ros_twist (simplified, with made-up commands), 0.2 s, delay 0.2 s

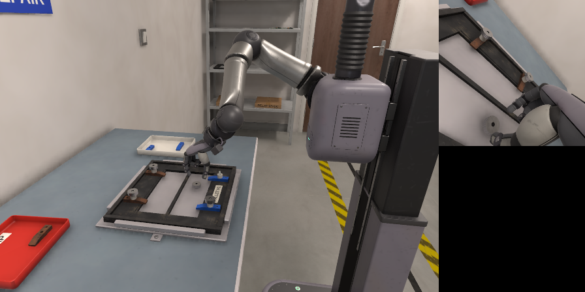R 435 63 45, 0 0 -100, 98 -22 0, 22, tips 12 15 104, 13 64 105, 5 37 62, -8 34 55. Base. Camera 249 796 458, 15 -91 -40, -99 -16 0

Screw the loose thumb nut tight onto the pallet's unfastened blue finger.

twist: {linear: {x: 0.000, y: 0.000, z: 0.000}, angular: {x: -0.01, y: 0.01, z: 0.02}}
gripper: {position: 0.023}
thumb: {thumb_x: 0.000, thumb_y: 0.000, thumb_z: 0.000}
index: {index_x: 0.000, index_y: 0.000, index_z: 0.000}
middle: {middle_x: 0.000, middle_y: 0.000, middle_z: 0.000}
ring: {ring_x: 0.000, ring_y: 0.000, ring_z: 0.000}
cmd_vel: {linear: {x: 0.000, y: 0.000}, angular: {z: 0.00}}
